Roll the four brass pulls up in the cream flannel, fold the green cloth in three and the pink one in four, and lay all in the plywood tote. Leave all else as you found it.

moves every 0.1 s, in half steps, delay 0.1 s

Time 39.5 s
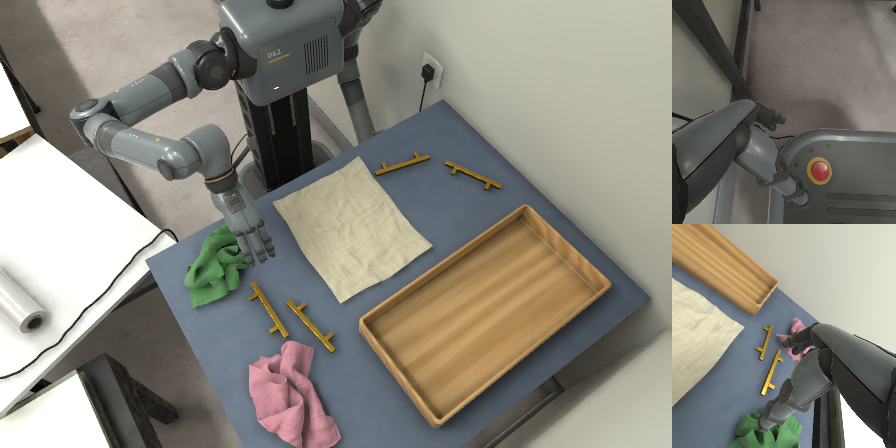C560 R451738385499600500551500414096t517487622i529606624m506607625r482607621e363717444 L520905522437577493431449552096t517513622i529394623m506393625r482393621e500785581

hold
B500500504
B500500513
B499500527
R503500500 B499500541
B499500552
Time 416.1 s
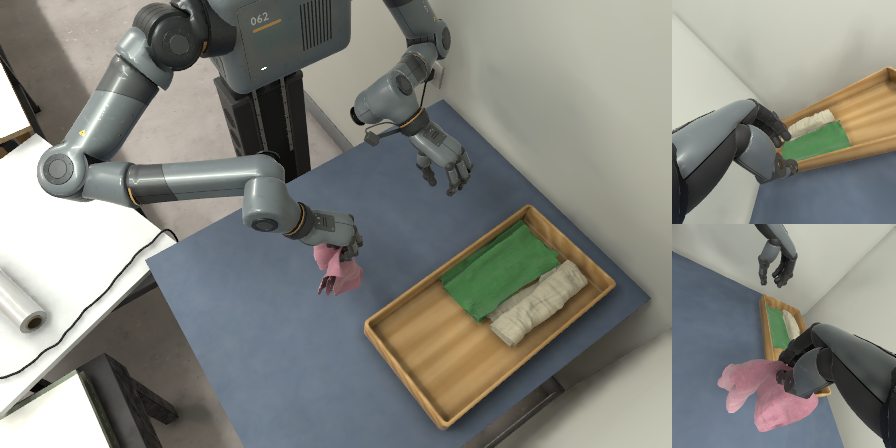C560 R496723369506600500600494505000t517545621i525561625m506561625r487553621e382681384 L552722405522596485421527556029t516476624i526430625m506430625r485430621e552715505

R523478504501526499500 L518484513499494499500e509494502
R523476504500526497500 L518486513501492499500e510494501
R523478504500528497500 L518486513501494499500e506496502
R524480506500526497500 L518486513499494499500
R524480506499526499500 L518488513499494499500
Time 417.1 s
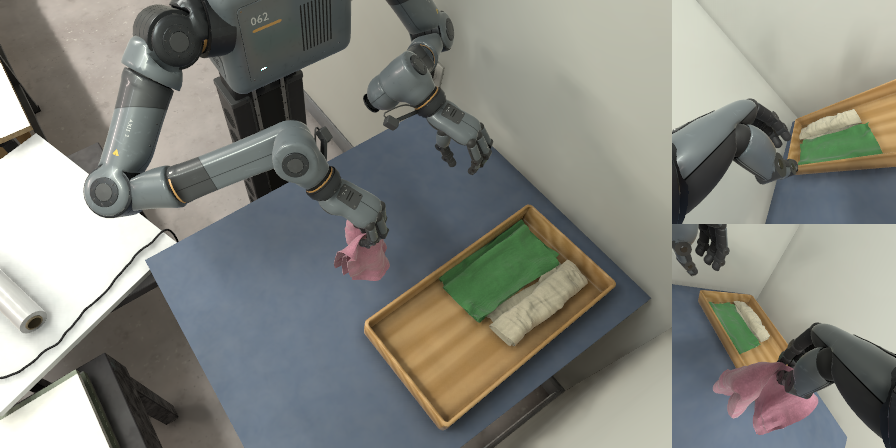C560 R510711372510599495587489453000t516545620i525560625m506561625r487553621e400695382 L563714413525596486416529546029t516476624i526430625m506430625r485430621e555713510

R526482507499528499500 L518490516499494499500e482508511
R525482508499526499500 L518490516499496499500e482508511
R525484508499526499500 L518492516499494499500e484506509
R526484507499526499500 L519492514500494497500e484506509
R526486507500524500500 L518494513e484506509
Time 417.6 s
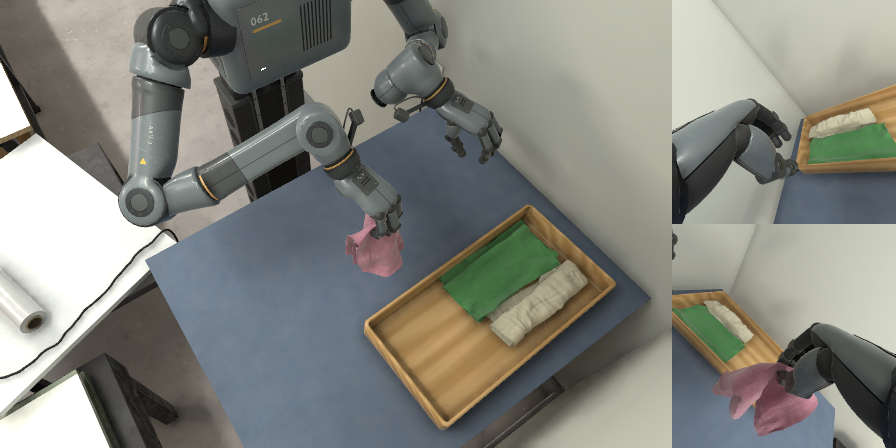C560 R518707374510599491572487431000t516545620i525560625m506561625r487553621e415698381 L568711418527595487414530541029t516476624i526430625m506430625r485430621e550715513

R522488509500520500500 L518496513500496500500e484506509
R516490506499516499500 L513498512500496500500e491504508
R510492504499512499500 L506498508
R506496502 L503498503499498499500
hold
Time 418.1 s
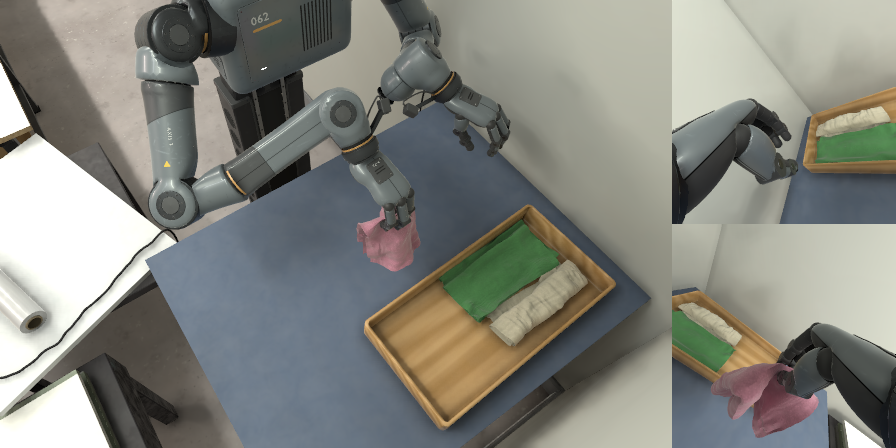C560 R522704375509599489559486421000t515545620i525560625m506561625r487553621e424699380 L571710421528595487413531539029t516476624i526430625m506430625r485430621e548716514

hold
hold
hold
R499504501 L499502501
R499512501e498508496 L499512501e500512500
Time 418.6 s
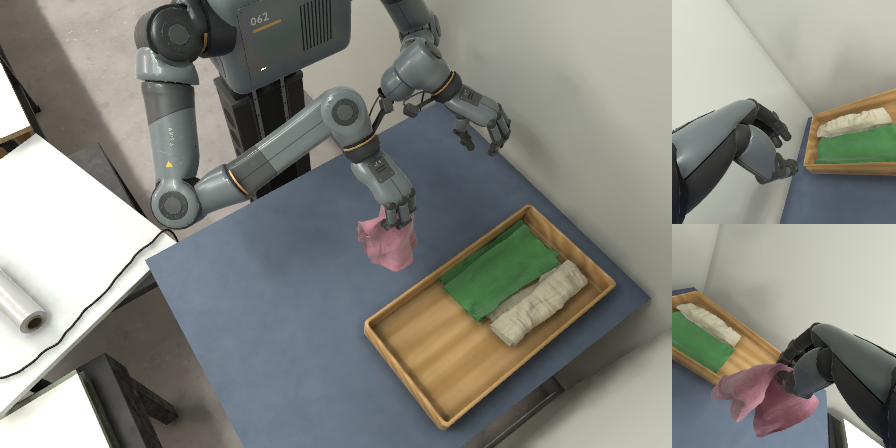C560 R522704375509599489560486421000t515545620i525560625m506561625r487553621e424699380 L572710421528595487413531538029t516476624i526430625m506430625r485430621e548716515

R500524500e500522494 L500524500e501526499
R500536497e501536499 L500536500e501538499
R500546497e499542501 L501546499e499542501
R500552500e496544502 L500552500e496542504
R499548501e497544503 L499548501e496540504
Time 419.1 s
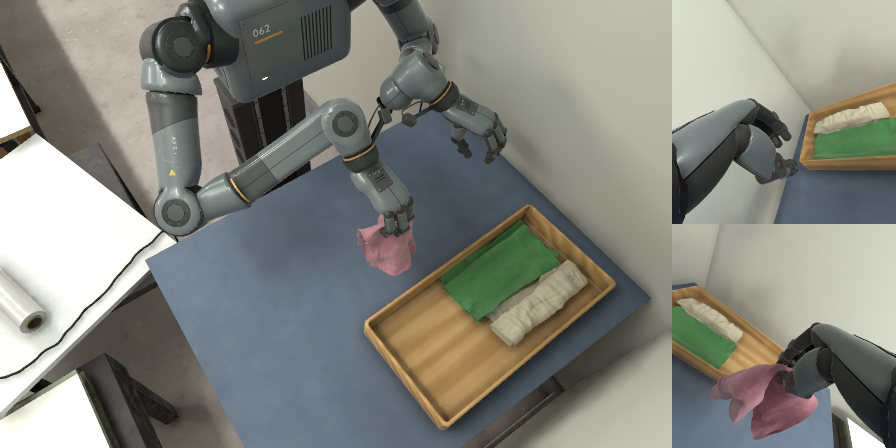C560 R522714375509599489560486421000t515545620i525560625m506561625r487553621e424709380 L572720420528595487413531538029t516476624i526430625m506430625r485430621e547726515

R499542501e499542501 L499542501e499540501
R500540500e501540499 L500540500e501540499
R500540500e501540499 L501540499e501542499
R500538500e503540500 L500540500e501542499
R500540500e503542500 L500542500e500542500
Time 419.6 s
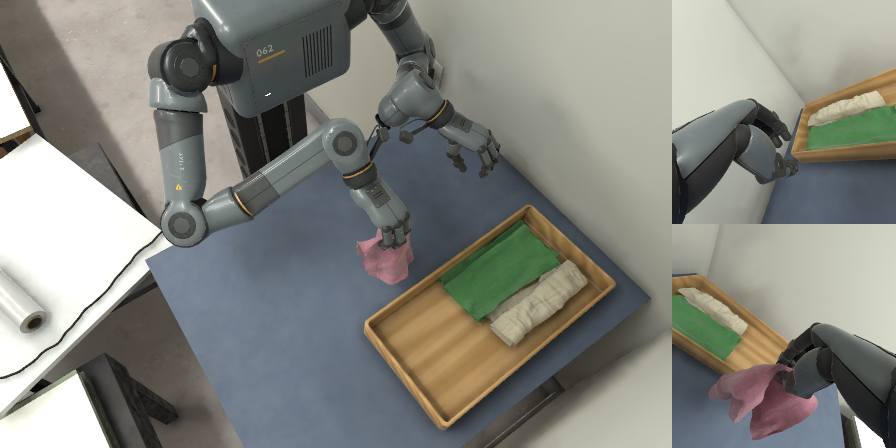C560 R522726375509599489560486421000t515545620i525560625m506561625r487553621e423720380 L572732420528595487413531538029t516476624i526430625m506430625r485430621e547737516

R500542500e501542501 L500542500e500542500
R500540500e501540501 L500540500e499542499
R500538500e501538499 L500538500e499540499
R500538500e501538499 L500538500e501540499
R500534500e504540498 L499534501e504540496
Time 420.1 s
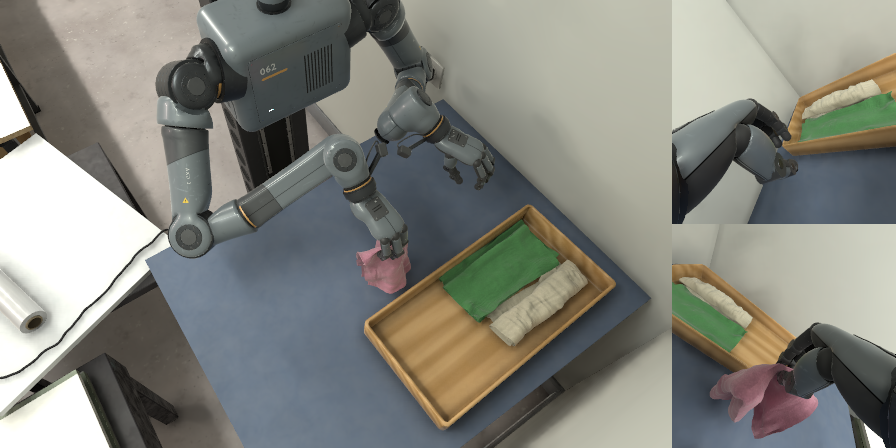C560 R522737375509599489560486421000t515545620i525560625m506561625r487553621e423732380 L572744420528595487413531538029t516476624i526430625m506430625r485430621e547749515

R500522500e507532498 L499522501e505536491
L500510500e502518494
R499502501 L500502500e500504497
Le500498500
hold
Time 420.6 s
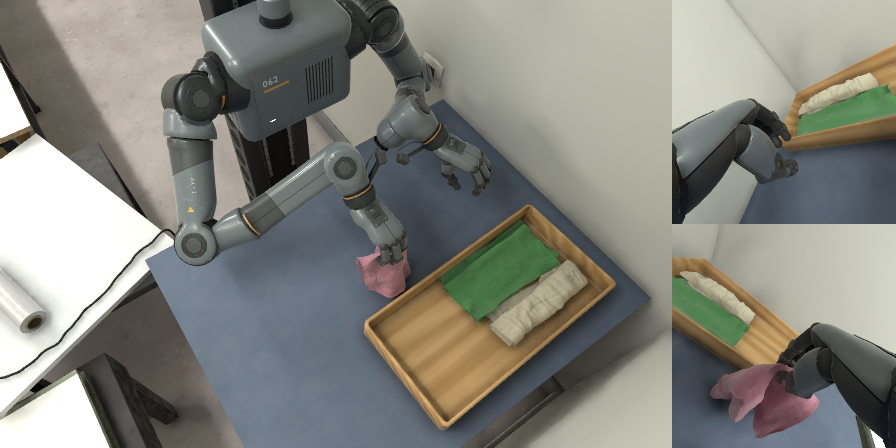C560 R522741375509599489560486421000t515545620i525560625m506561625r487553621e424736380 L571748421528595487413531538029t516476624i526430625m506430625r485430621e548753514

hold
hold
R504504493501500501500
R508506488504500504500
R515506484506500505500
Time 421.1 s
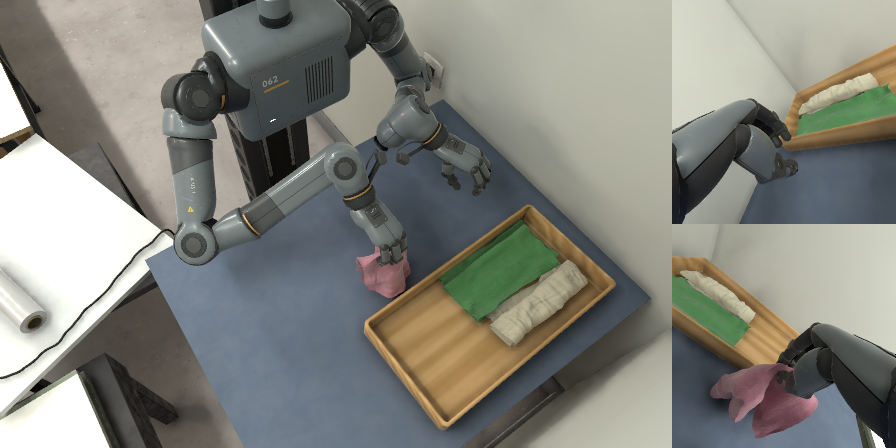C560 R523742374508599490560487421000t515545620i525560625m506561625r487553621e425736380 L571748421528595487413531538029t516476624i526430625m506430625r485430621e548753514

R517510478507502507500
R520510475509502505500
R518512476509500505500
R518512476507500507500
R518512476507500507500
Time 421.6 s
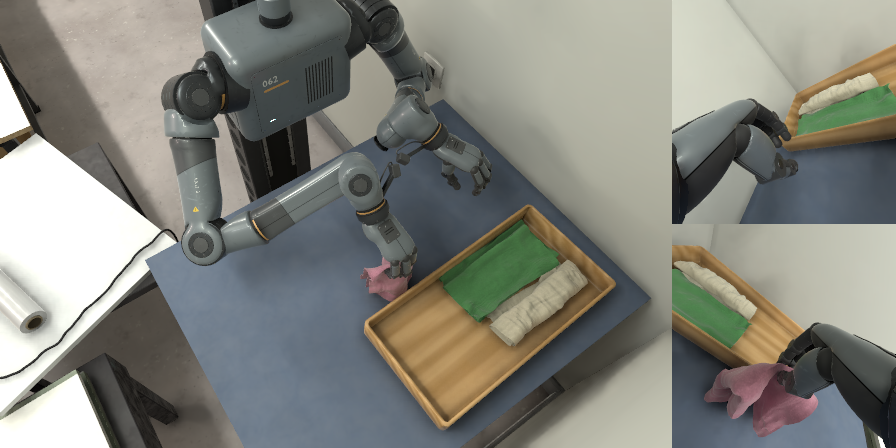C560 R527745368502600498560498420000t515545620i525559625m506561625r487553621e431734379 L571748421528595487413531538029t516476624i526430625m506430625r485430621e548753514

R518512476507500507500
R518514476509500505500
R517514475509500505500
R516514476507500507500
R517512478506500505500
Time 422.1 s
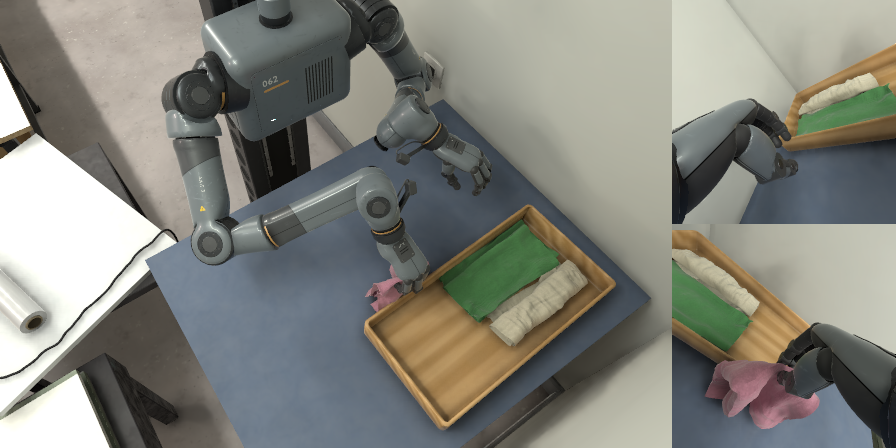C560 R532749362495600507559508420000t515545620i525559625m506561625r487553621e436732378 L571748421528595487413531538029t516476624i526430625m506430625r485430621e548753514

R517514478504500504500
R517514478503500503500
R516514476503500503500
R516516476506500502500
R517516478506500502500
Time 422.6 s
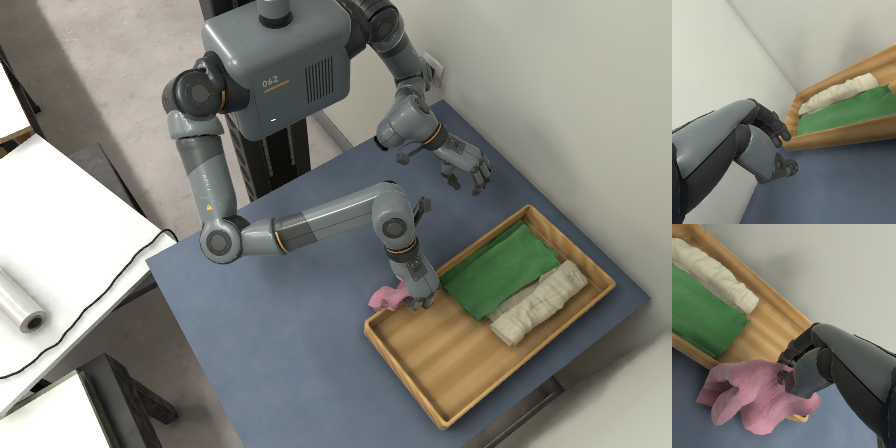C560 R536752356491599511559514420000t515545621i525559625m506561625r487553621e440730378 L571748421528595487413531538029t516476624i526430625m506430625r485430621e548753514

R517516478504500504500e518484495
R517516478504500504500
R517516478504500504500
R516516479504500504500
R514514481504500501500
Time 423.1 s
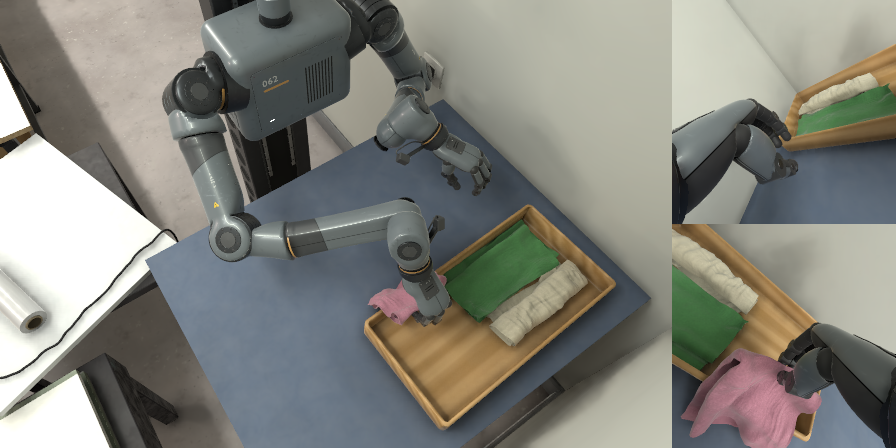C560 R541757350487598517558521422000t515545621i525559625m506560625r487553621e447726377 L571748421528595487413531538029t516476624i526430625m506430625r485430621e548753515

R513514482504500501500
R510510485501500501500
R506508490501500501500
hold
hold
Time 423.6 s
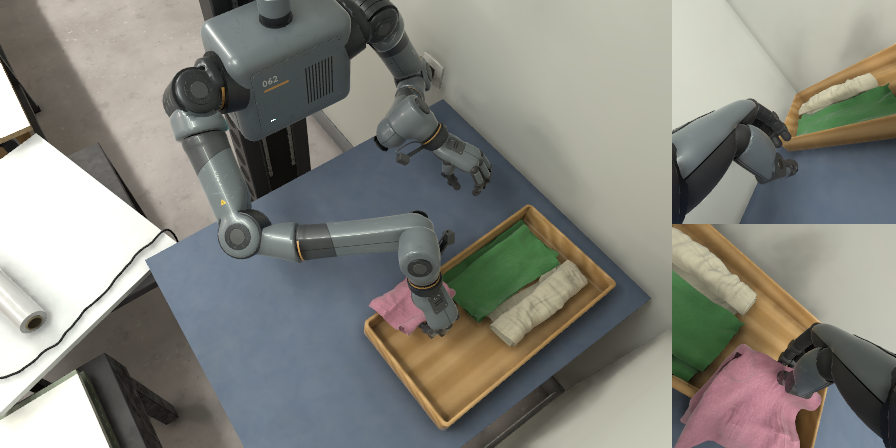C560 R544761346485597520558525422000t515545621i525559625m506560625r487553621e451724377 L571748421528595487413531538029t516476624i526430625m506430625r485430621e548753515

hold
hold
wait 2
R504502496
R508506491
R512508487
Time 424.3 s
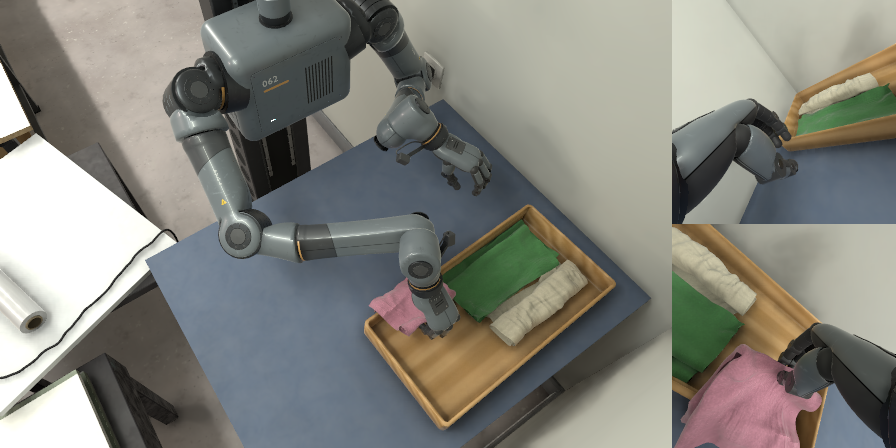C560 R545761345486597520558524422000t515545621i525559625m506560625r487553621e452724378 L571748421528595487413531538029t516476624i526430625m506430625r485430621e548753515

R515510484499500499500
R515512484
R515512484
R516512482497500500500
R514512481
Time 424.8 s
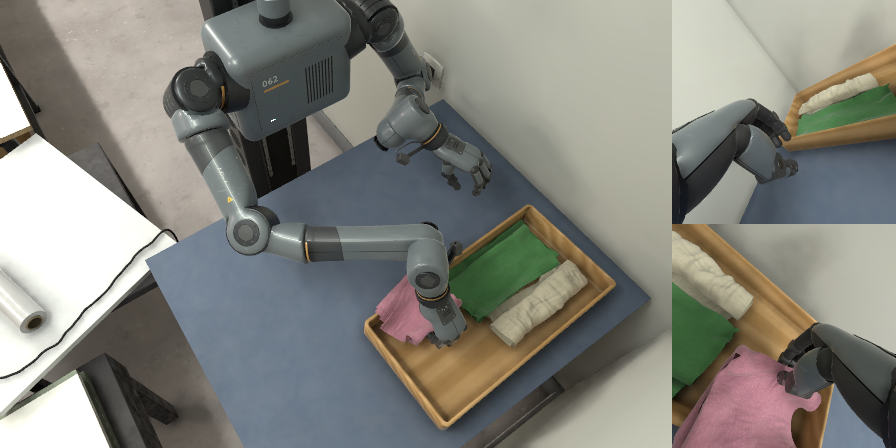C560 R549764341486597519558524422000t515545621i525559625m506560625r487553621e456722379 L571748421528595487413531538029t516476624i526430625m506430625r485430621e548753515

R516512482499500499500
R516512482
R514512481
R514510481499500499500
R514512481
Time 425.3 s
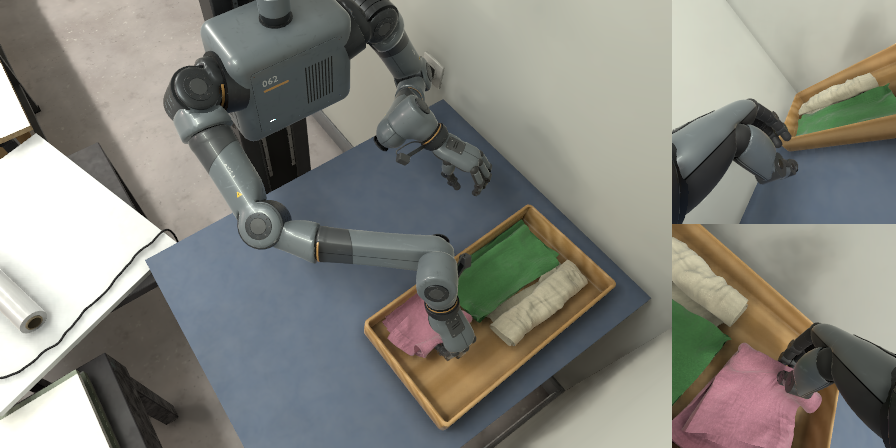C560 R553768335486597518558523422000t515545621i525559625m506560625r487553621e462719380 L571748421528595487413531538029t516476624i526430625m506430625r485430621e548753515

R516512482497500497500
R513512482
R513512482497500497500
R514512481496500496500
R514512481
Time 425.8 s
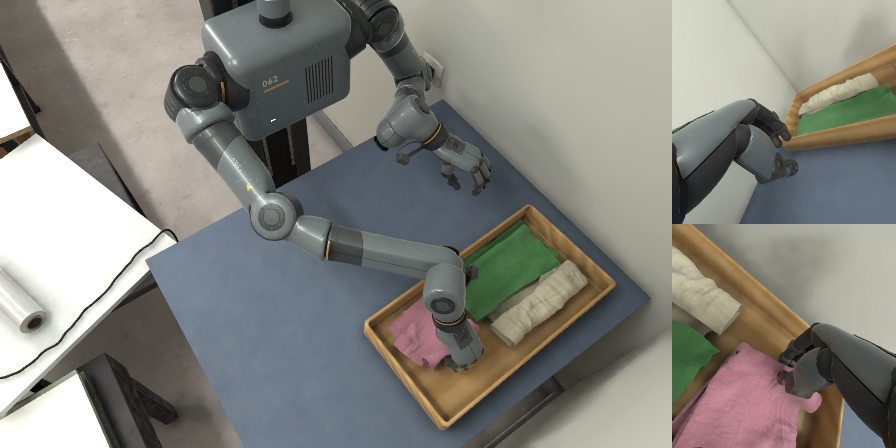C560 R557771330488598516559520422000t515545621i525559625m506560625r487553621e469715384 L571748421528595487413531538029t516476624i526430625m506430625r485430621e548753515

R513510482496500499500
R510510485
R508508488499500499500
R505504491499500499500
R503502497499500499500
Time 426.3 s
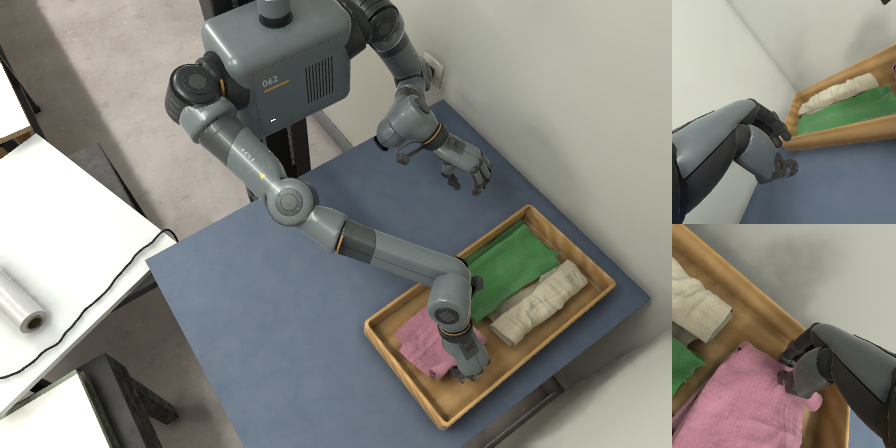C560 R560774326489598514559518421000t515545621i525559625m506560625r487553621e476711388 L571748421528595487413531538029t516476624i526430625m506430625r485430621e548753515

R501500499
hold
hold
hold
R499496504
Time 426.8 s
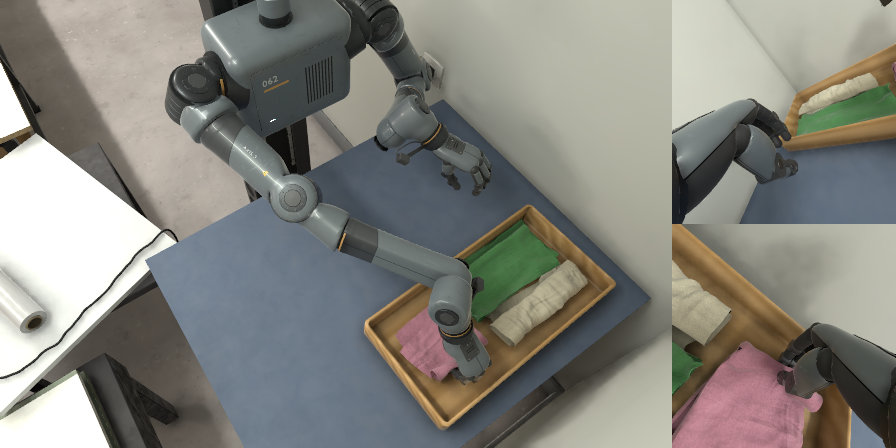C560 R561774326490598514559517421000t515545621i525559625m506560625r487553621e477710389 L571748421528595487413531538029t516476624i526430625m506430625r485430621e548753515

R495492509499500499500
R489486512
R487482515499502499500
R487480518499502499500
R487480518499502499500
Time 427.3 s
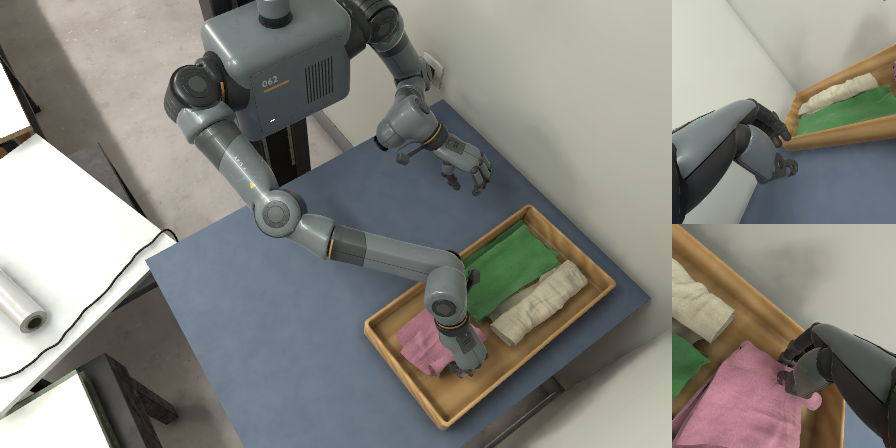C560 R558771329491599512558515420000t515545621i525559625m506560625r487553621e469716384 L571748421528595487413531539029t516476624i526430625m506430625r485430621e548753515

R488480516499502499500
R488480516499502499500
R487482518499500499500
R487482518499500499500
R488482516499502499500e475504489
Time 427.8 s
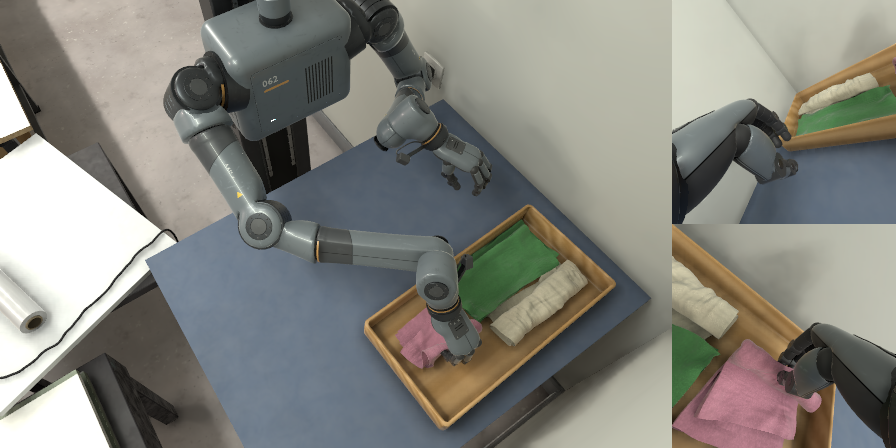C560 R555765333492599510558513419000t515545621i525559625m506560625r487553621e460720380 L571748421528595487413531538029t516476624i526430625m506430625r485430621e548753515

R488480516497502497500e475506489
R487480518
R487480518497502497500
R487480518497502497500
R487482518496502496500
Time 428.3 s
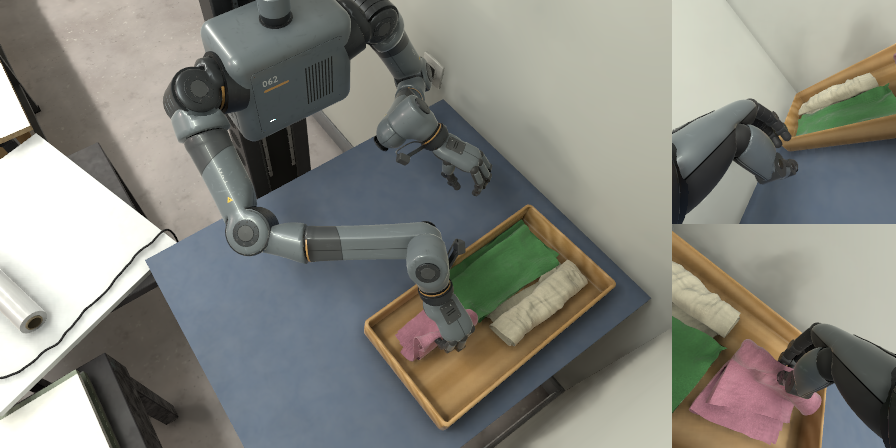C560 R551759338496600507556508418000t515545621i525559625m506560625r487553621e453724378 L571748421528595487413531538029t516476624i526430625m506430625r485430621e548753514

R487482518494500498500
R485482516494502498500
R487480518496502496500
R487480518496500496500
R488482516496502499500
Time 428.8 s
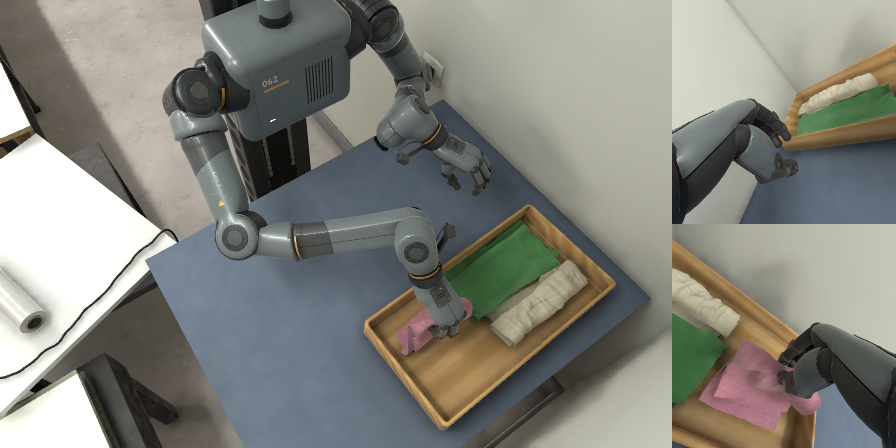C560 R548754343499600501556502417000t515545621i525559625m506560625r487553621e447727377 L571748421528595487413531538029t516476624i526430625m506430625r485430621e548753514

R488482516496502499500
R488484516496500496500
R490486515496500496500
R491488510
R493492507499502499500
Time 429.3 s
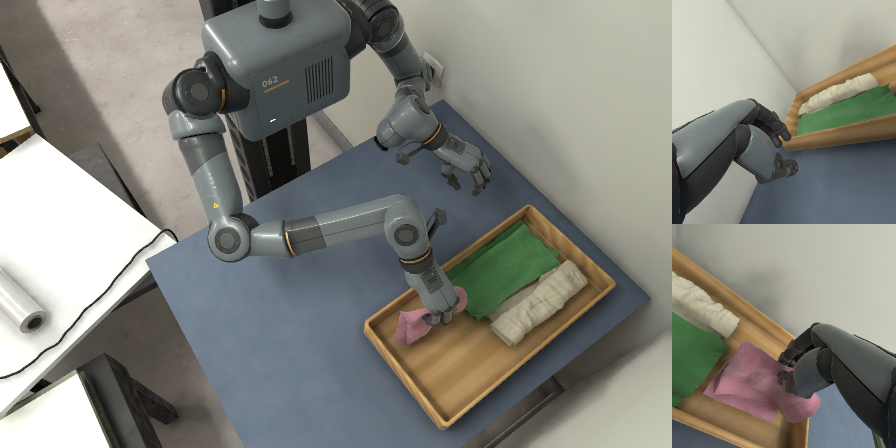C560 R545750347502600497555497416000t515545620i525559625m506560625r487553621e444728377 L571748421528595487413531538029t516476624i526430625m506430625r485430621e548753514

hold
hold
hold
hold
hold
